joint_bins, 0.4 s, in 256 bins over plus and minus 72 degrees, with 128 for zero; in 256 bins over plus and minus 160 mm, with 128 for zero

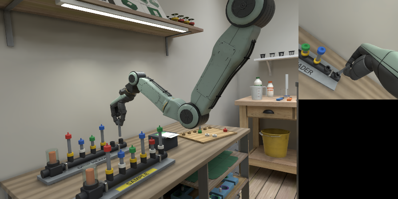R joints 20 27 96 2 -84 -3, 708 -197 160, 5 -2 -100, 96 -28 5, 1, tips 20 42 148, 22 69 149, 8 54 76, -14 51 67. Torso joints 655. Base. Camera 102 762 378, 40 -91 -10, -92 -40 -6

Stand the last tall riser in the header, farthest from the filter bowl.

128 128 128 128 128 128 0 128 128 128 128 128 128 128 128 128 128 128 128 128 128 128 128
